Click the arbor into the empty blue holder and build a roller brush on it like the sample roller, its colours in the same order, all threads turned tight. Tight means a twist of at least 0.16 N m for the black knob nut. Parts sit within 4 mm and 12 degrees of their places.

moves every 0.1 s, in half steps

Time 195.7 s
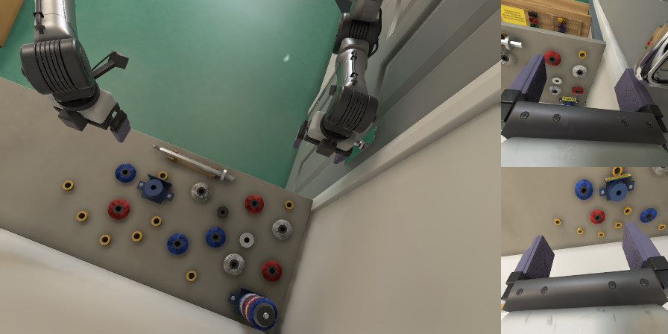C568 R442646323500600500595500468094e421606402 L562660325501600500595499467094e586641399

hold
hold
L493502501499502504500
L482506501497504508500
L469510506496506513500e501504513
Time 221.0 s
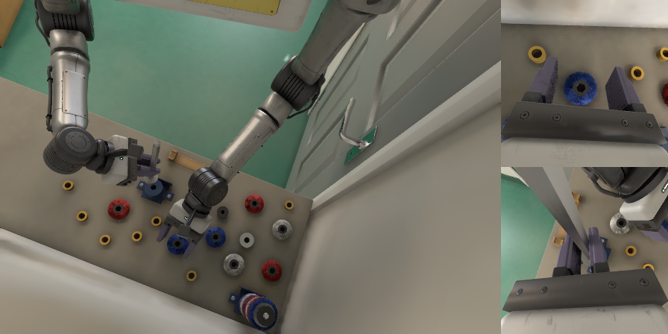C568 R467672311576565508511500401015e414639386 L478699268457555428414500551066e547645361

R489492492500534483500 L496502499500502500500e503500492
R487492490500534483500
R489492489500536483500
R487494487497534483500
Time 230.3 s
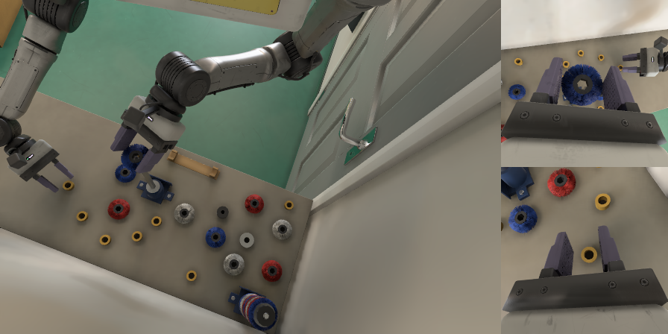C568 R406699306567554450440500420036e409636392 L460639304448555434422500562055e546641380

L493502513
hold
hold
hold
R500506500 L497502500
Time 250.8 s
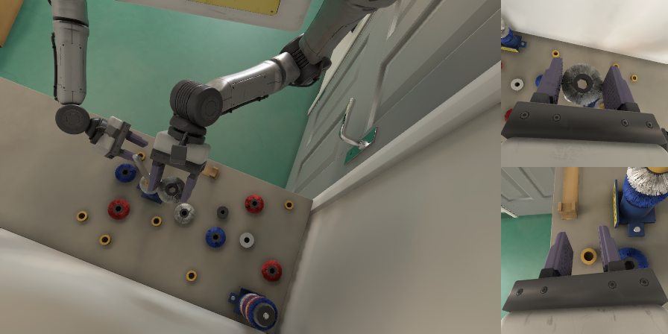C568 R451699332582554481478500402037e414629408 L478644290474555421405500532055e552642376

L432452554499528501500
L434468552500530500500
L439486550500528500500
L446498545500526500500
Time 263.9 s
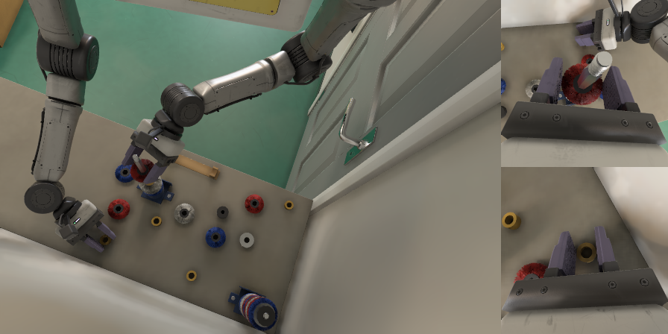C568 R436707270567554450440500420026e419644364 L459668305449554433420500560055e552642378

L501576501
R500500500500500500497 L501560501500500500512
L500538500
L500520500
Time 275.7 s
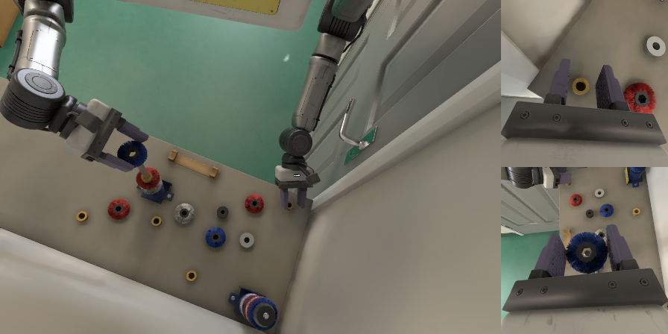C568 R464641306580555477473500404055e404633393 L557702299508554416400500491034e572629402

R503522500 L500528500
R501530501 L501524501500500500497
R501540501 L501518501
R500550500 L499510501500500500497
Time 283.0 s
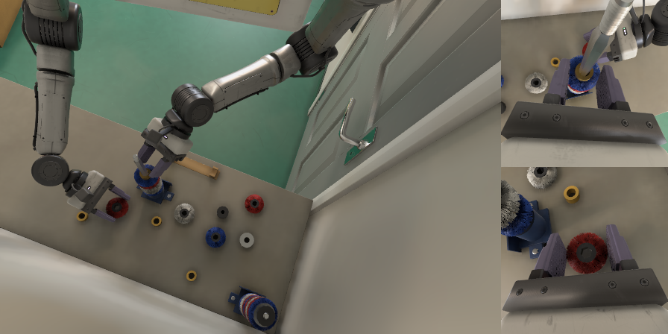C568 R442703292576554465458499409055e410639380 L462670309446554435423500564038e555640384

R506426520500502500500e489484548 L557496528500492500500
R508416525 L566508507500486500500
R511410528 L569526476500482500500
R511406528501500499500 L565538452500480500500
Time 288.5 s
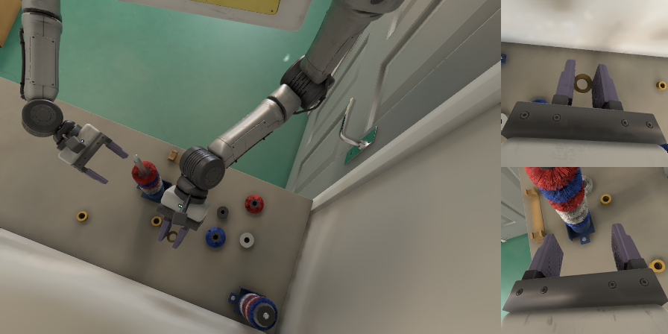C568 R441681312574555462454500411067e402626406 L479674269466555424409500541025e553645362

R482528501 L467420558500508500500
R492514500 L467418558500508500500
L466418559500508500500
L467420561500510500500
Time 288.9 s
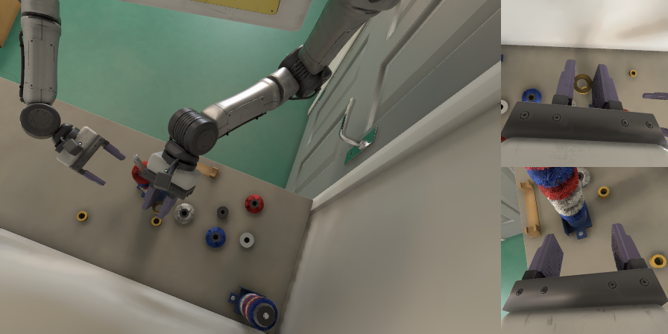C568 R439685312574555462454500411067e402627404 L471655284461555426412500547025e552644369

L467422561500510500500
L467428561500508500500
L465438561499508501500
L465462561499508501500
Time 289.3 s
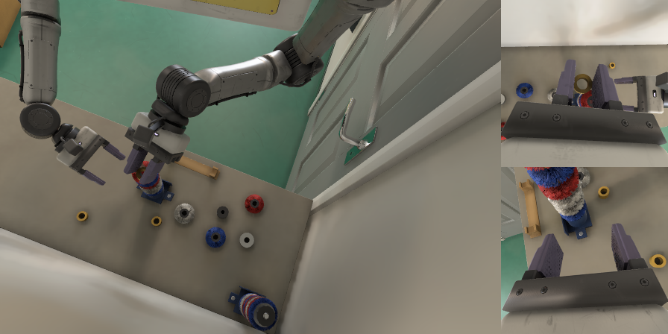C568 R439685312574555462454500411067e402627404 L465641296457555428415500552025e547642375

L467484558500508500500
L476496544
L484500530500504500500
L493502513
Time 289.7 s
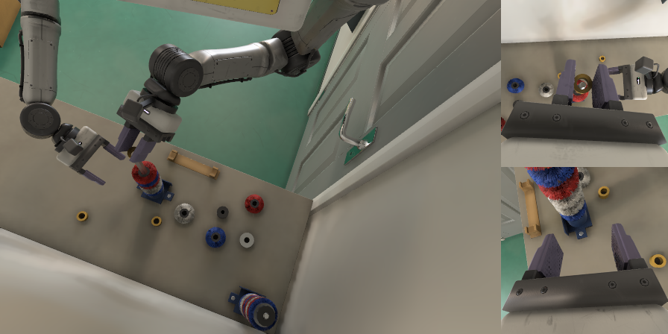C568 R439685312574555462454500411067e402627404 L460639305454555430417500555025e545640381

L499502504
hold
hold
L499502499
L497506500
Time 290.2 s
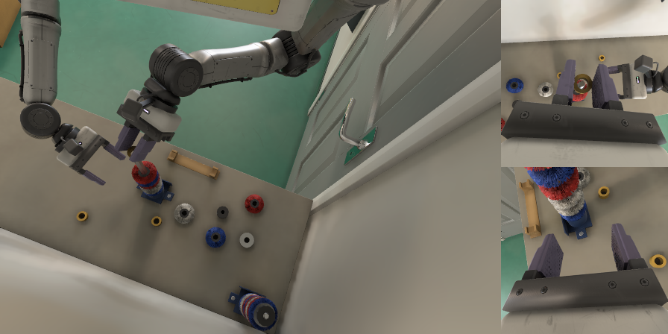C568 R439685312574555462454500411067e402627404 L460640306453554430417500556025e545640381

L497510500
L497516500
L500524500
L500532500
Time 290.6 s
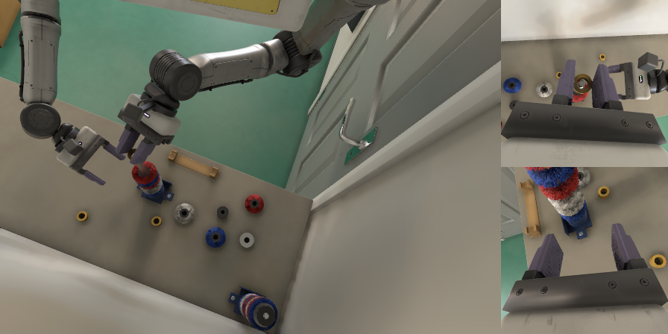C568 R439685312574555462454500411067e402627404 L459644306453554430417500556025e546640381

L500542500
L500550500
L500564500
L500572500
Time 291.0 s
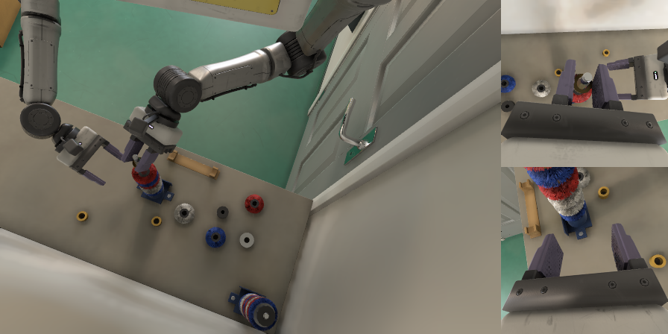C568 R439685312574555462454500411067e402627404 L459656306453554430417500556025e549641381

L500566500
L500552500500500500512
L500532500
L500516503
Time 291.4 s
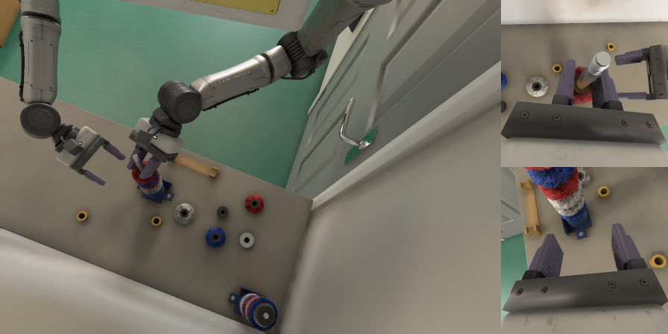C568 R439685312574555462454500411067e402627404 L459665306453554430417500556027e550641381

hold
L500502500
hold
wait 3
L504496507
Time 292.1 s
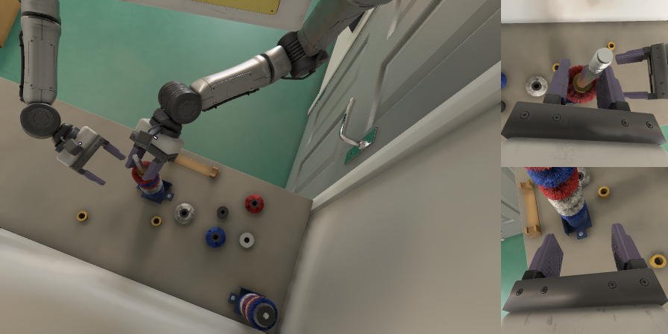C568 R439685312574555462454500411067e402627404 L459666306453555430417500556037e550641381

L511494517
L524492533500498500500
L538490544500498500529
L554498540500494500500
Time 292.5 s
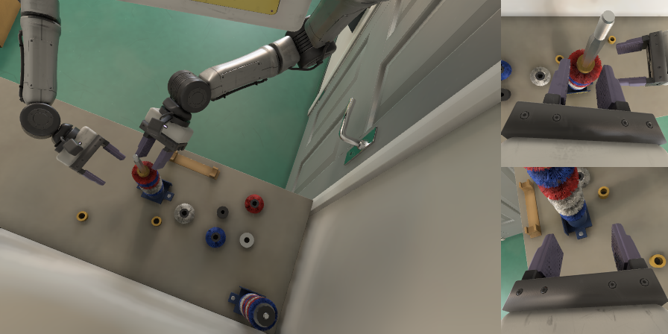C568 R439685312574555462454500411067e402627404 L464664312454555430417500555037e555639387

L568512528500488500500
L578528510500482500500
L583540496500480500500
L576554480500478500500
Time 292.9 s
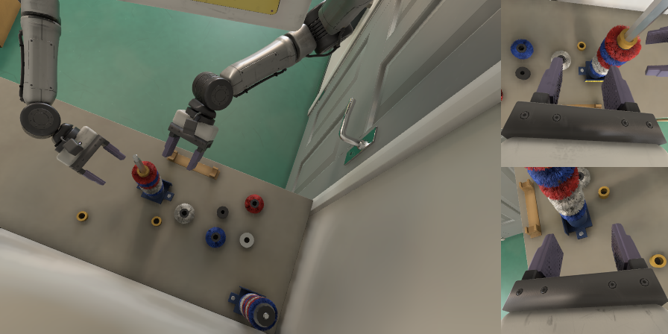C568 R439685312574555462454500411067e402627404 L482670314463555425410500544059e563634396

L561562467500478500500
L538568456500478500500
L518570445500478500500
L500570438500478500500
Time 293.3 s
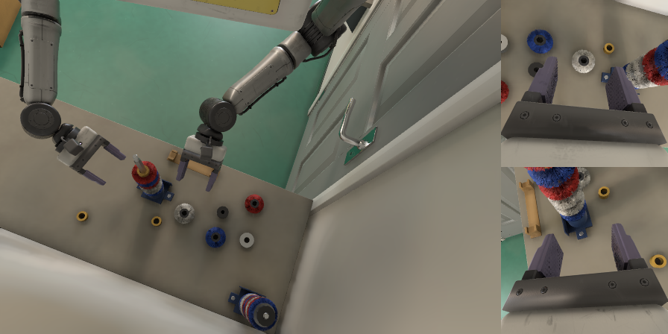C568 R439685312574555462454500411067e402627404 L489685304476554420404500529066e559635395

L484566434499478499500
L475560438500478500500
L472552443501480499500e431518442
L477538458501486499500
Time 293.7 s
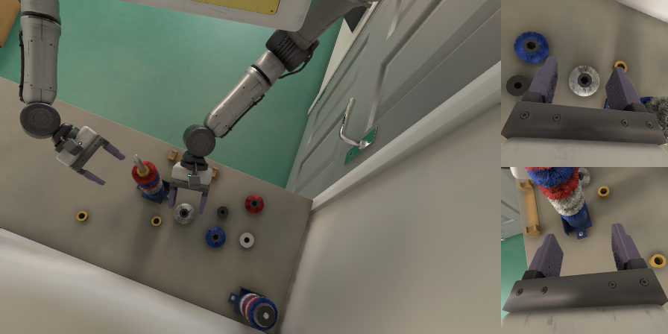C568 R439685312574555462454500411067e402627404 L484697291488554417401500514066e543639385

L486524472500492500500
L493512490
hold
hold
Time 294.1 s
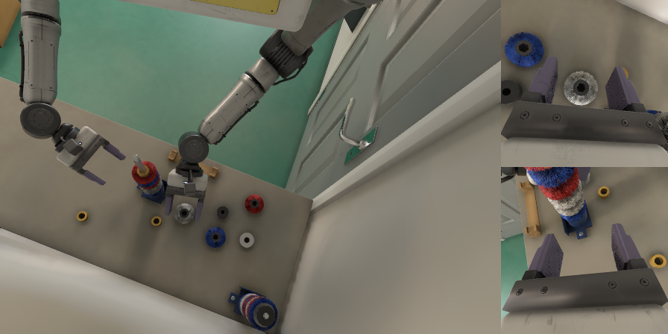C568 R439685312574555462454500411067e402627404 L482699289490554417401500512066e539640380

hold
L500504500
L499512501
L499520501
L496526501500500500497
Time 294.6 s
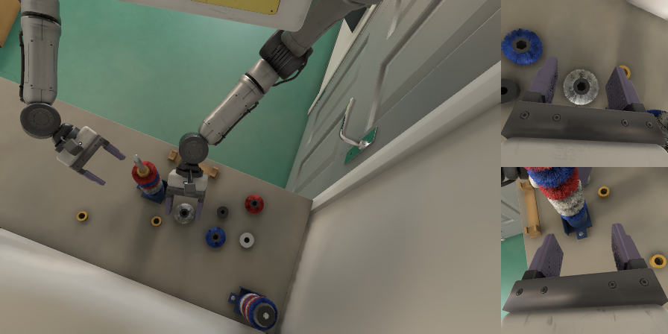C568 R439685312574555462454500411067e402627404 L482701289490554417401500512066e539640379

L496528501
L499524501
L500516500
L500510500501500499497
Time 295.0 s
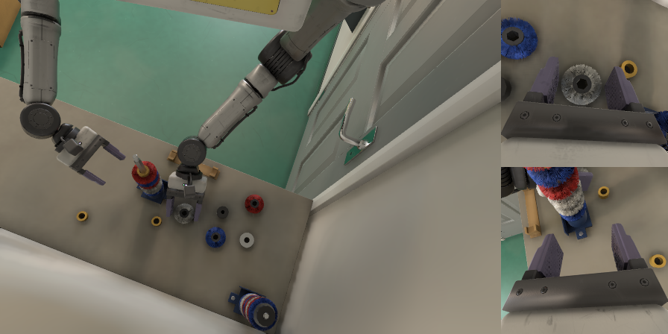C568 R439685312574555462454500411067e402627404 L482707289490554417401500512063e539641376

hold
L500502500500500500497
hold
L501500501500500500497
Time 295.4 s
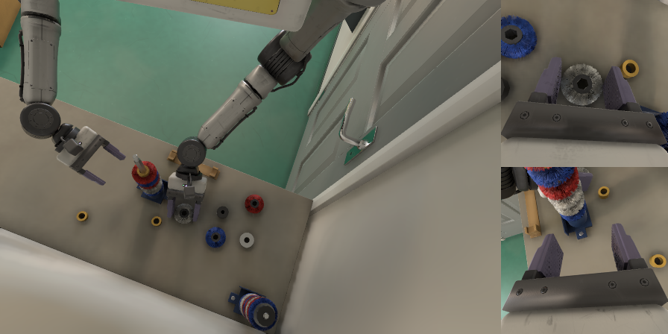C568 R439685312574555462454500411067e402627404 L482707289490554417401500512057e539641376

hold
L500500500500500500497
R499500499500500500497 L500498500
R493504490500502500500 L500492500
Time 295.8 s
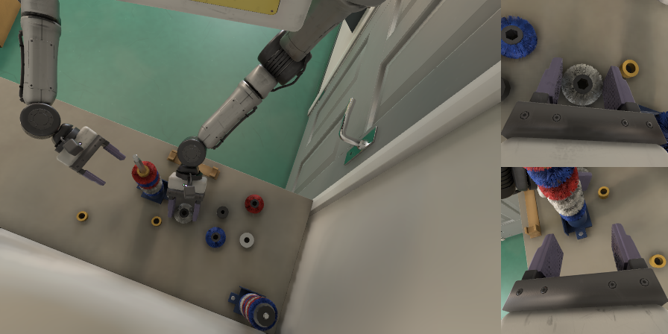C568 R439685312574555461454500411067e402627404 L482707289490554417401500512055e539641376

R484510479500504500500 L500480500
R470520459500508500500 L497458500500502500500
R456530442500510500500 L496436501500506500500e510492535
R449536432500512500497 L493416504500512500500e521492538
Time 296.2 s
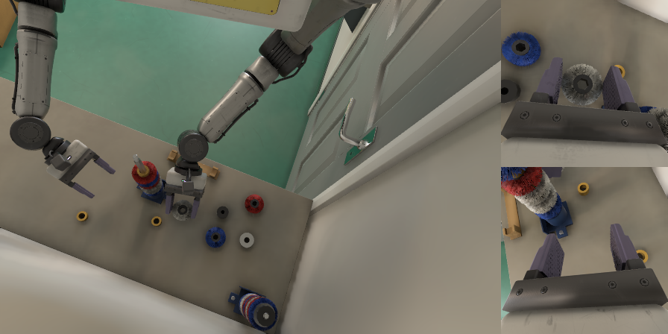C568 R431690302572555457449500414061e401630398 L481697290488555417401500515055e539640381

R448538428500514500500 L493404504500518500500
R449538429500514500497 L489398506500520500500
R450534434500512500500 L487396507500520500500
R465526451499508501497 L487396507500522500500
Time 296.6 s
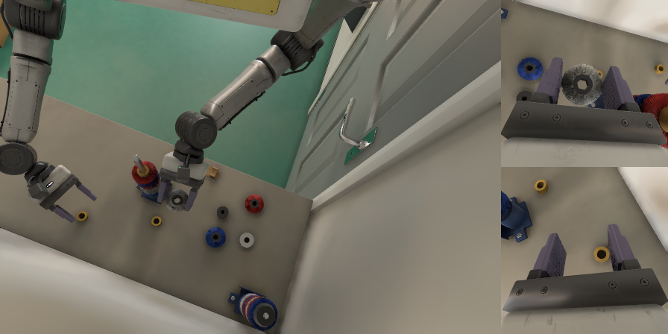C568 R422697289569554451442500418058e401635384 L479678291477555420404500527055e546639386

R477516469500506500500 L486396508499522501500
R492508489501504501497 L486398508499520501500
R496502496 L483398511500520500500
R499500501499500501497 L477400514499522499500
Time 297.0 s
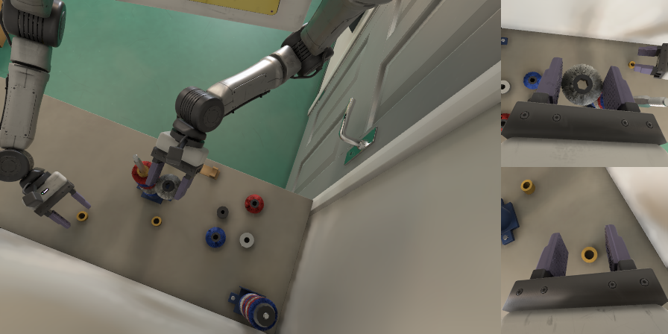C568 R419699285567555450440500420049e401636380 L475653294464555425410500543055e553641382

R500500500 L475406517499522499500
R501500501500500500497 L465426524500520500500
R500500500 L453448533501520501500
R500500500500500500497 L445476538500520500500
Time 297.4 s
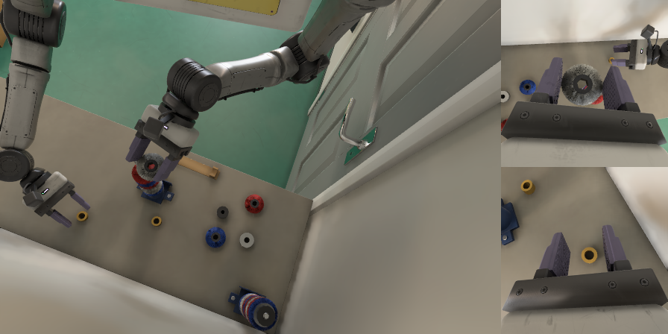C568 R419699285567554449440500420043e401636380 L467639300453555431418500557055e551642378

R500500500 L446496540499518501500
R500500500500500500497 L459504530499514501500
L475504520500508500500
L486500508500504500500
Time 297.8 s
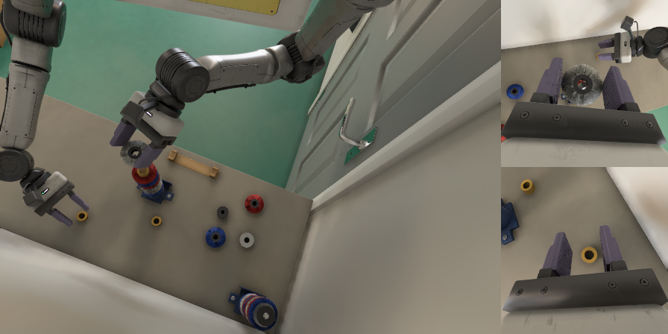C568 R419699285567554449440500420040e401636380 L460639305447555435423500563055e548642378

hold
L500500500
hold
R500500500500500500497
hold
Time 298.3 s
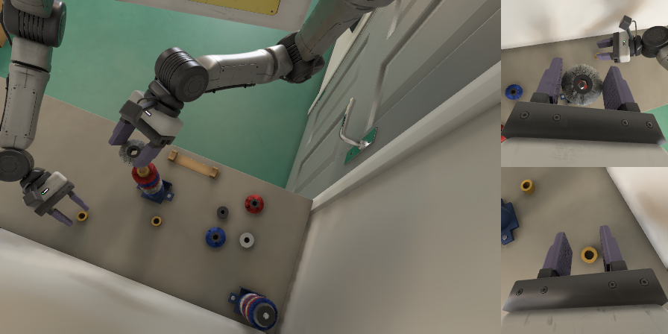C568 R419699285567554449440500420040e401636380 L459639306447555435423500564055e548642378

R500502500 L500502500
R500508500
R500516500 L497506500
R500524500 L497512500
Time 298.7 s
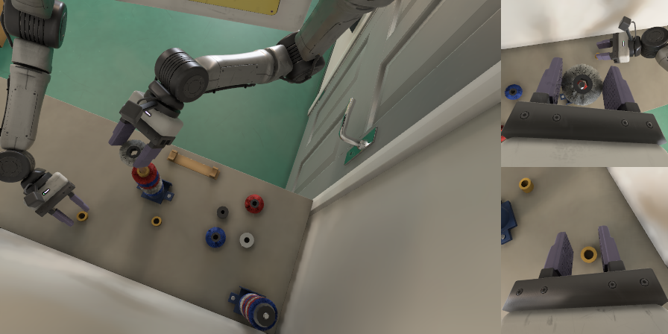C568 R419701285567554449440500420037e402637379 L459640306447554435423500564055e548642378

R500528500500500500497 L497518500
R501528499 L499526501
R501522499500500500497 L499534501
R500512500 L500542500
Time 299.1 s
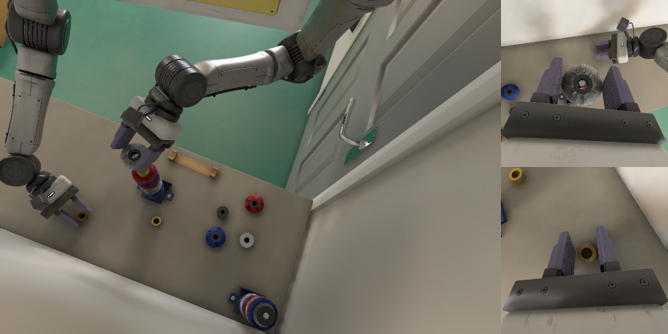C568 R419706285567554449440500420031e404638376 L459645306447555435423500564055e549642378

R499506501501500501497 L501552499
L500562500
R500500500500500500497 L501562501
L500554500
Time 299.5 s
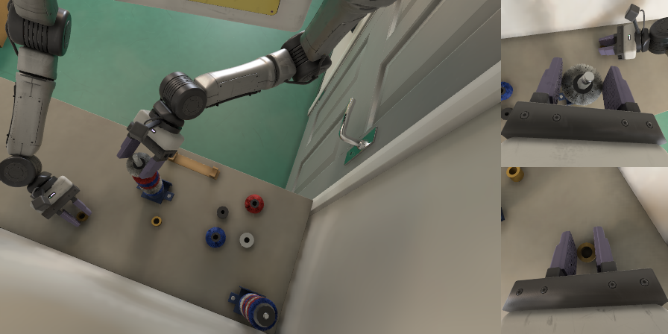C568 R419707285567555450440500420026e404638376 L459657306447554435423500564055e552642378

R500500500500500500497 L500540500500500500512
L500522500
L500508500
hold
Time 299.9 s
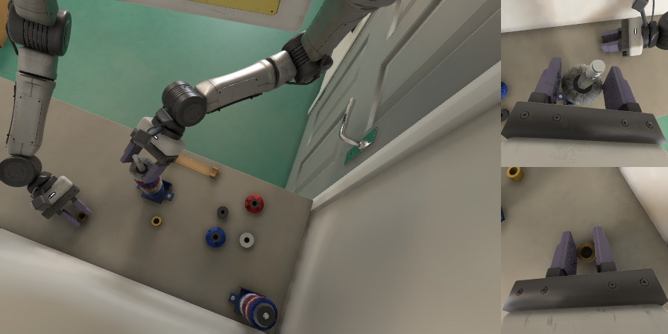C568 R419707285567555450440500420025e404638376 L459663306447554435423500564062e553642378

hold
hold
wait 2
R500492500 L506498508
R500480503 L516494518
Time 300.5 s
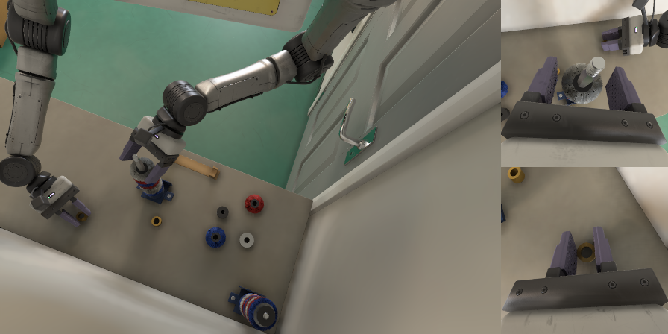C568 R419706285567555450440500420025e404638376 L460663307447554435423500564067e553642379

R501460513500498500500 L531490531
R504444527500496500500 L545490537500496500500
R507430547500494500500 L564498527500492500500
R511422562501492499500 L578510510500486500500
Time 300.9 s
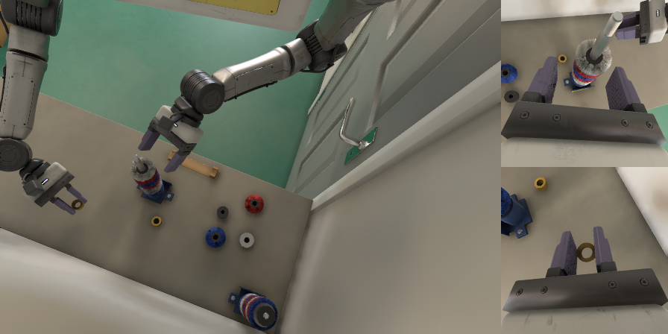C568 R420693292568555452442500418025e400634386 L471662312449554433421500561067e561639386

R517418565500492497500 L588524491500482500500
R521414561499492499500 L592534482500478500500
R527412555500492500500 L595540476500478500500
R533410549500492500500 L593546477500478500500
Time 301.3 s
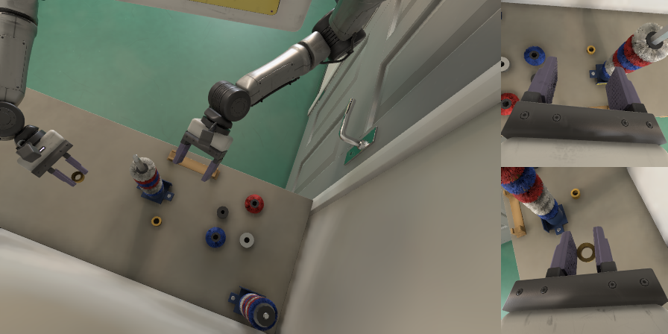C568 R424678303570555455446500416025e394625401 L487668309458555427413500550067e571635392

R541410538499490499500 L591550477500476500500
R550410527499490499500e492474531 L588552480500478500500
R555410513501492499500 L585556480500482500500
R562414500501492499500 L586560479499486499500
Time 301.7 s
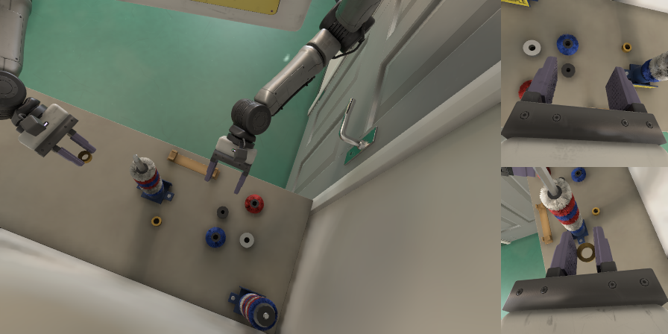C568 R434659310573555460452500412025e392619408 L506679305469554422407499536067e575631397

R566420484499490499500 L582562480500490497500
R569426476499490499500 L575564482
R572436470499492499500 L574564480500498500500
R572448473500492500500 L568560483
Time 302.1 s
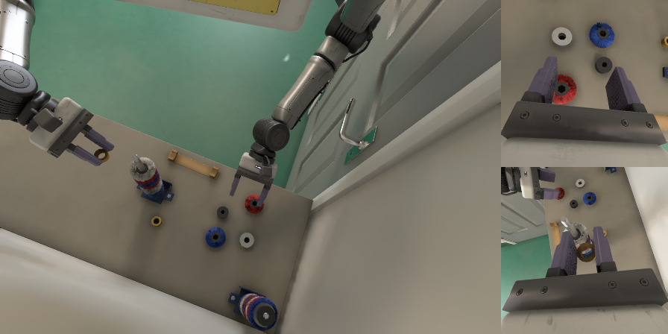C568 R450642304576555465458500409025e392624400 L525694300473554421405500532067e578631396

R571468491500492500500 L549546490
R565486508500492500500 L528528494
R550498516501494499500 L513514499
R530502513
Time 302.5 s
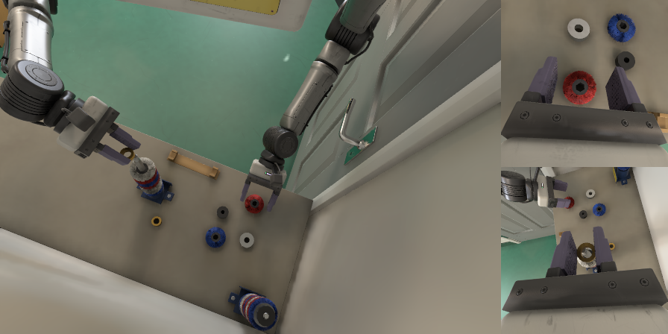C568 R462639305578555469462500407025e397630395 L530699299473554421405500532067e578631395

R513502507499498499500
hold
hold
hold
R500502500 L501506501
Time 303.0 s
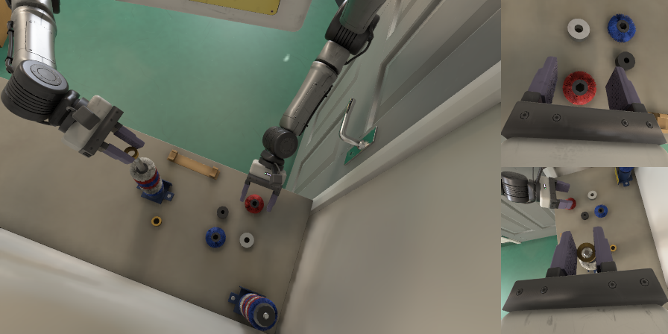C568 R463639306578554469463500407025e398630395 L530699299473555421405500532067e578631395

R503506500 L500512503
R504512501 L499520501
R503518500 L499526501500500500497
R501526499 L500528500
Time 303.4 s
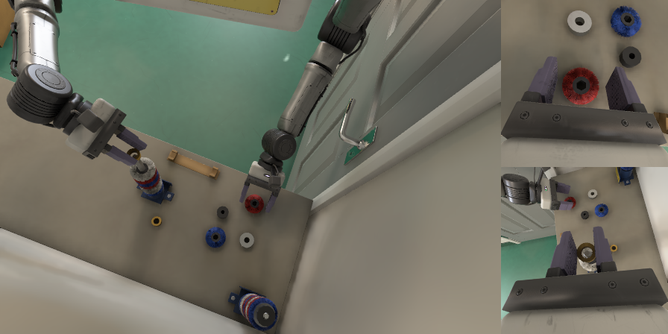C568 R464642306578554469463500407025e399630396 L530704299473555421405500532067e574632396

R500536500e511502508 L499526501
R501548501 L500518500500500500497
R500558500 L501510501500500500497
R500562500 L500502500500500500497
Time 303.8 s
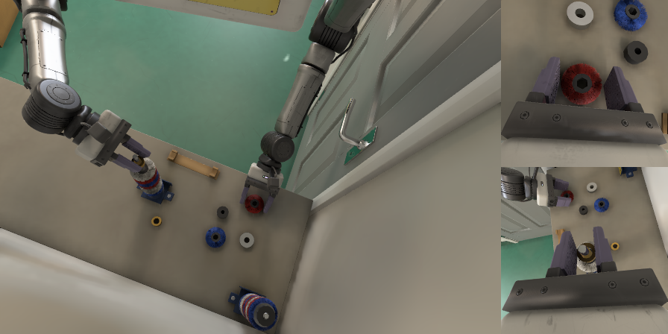C568 R464651306578554469463500407025e401630398 L530707299473554421405500532061e568633396

R500556500501500501512 L500502500500500500497
R500536500 L501500499500500500497
R500518500 L500500500500500500497
R500506500 L500500500500500500497
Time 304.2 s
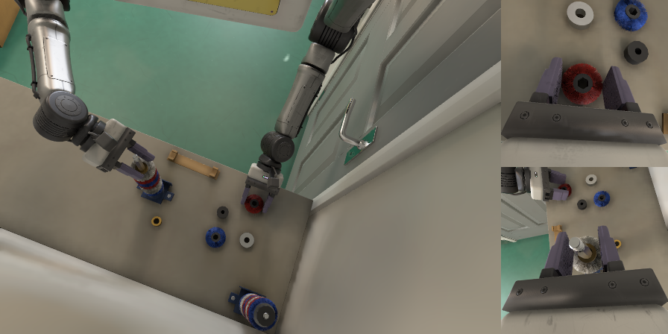C568 R464659306578555469463500407036e402631398 L530707299473554421405500532056e568633396

hold
hold
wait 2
R490498504 L500490500
R477494508 L500480500
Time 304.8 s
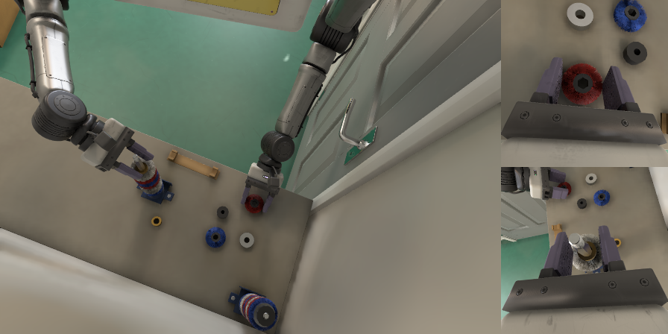C568 R463659306578555469463500407037e402630398 L530707299473554421405500532055e569633396

R463484514 L492462506
R455472517499498499500 L479444513
R462452513500494500500 L463430523500502500500
R477432503500490500500 L451424530500504500500
